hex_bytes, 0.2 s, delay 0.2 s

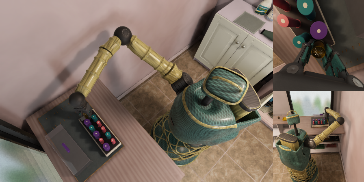R -300 1103 404, 0 100 1, -100 0 7, 36. Base. Camera 1212, 3 88 47, 100 -3 0

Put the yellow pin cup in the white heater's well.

8047FE840800800800B5B800800800
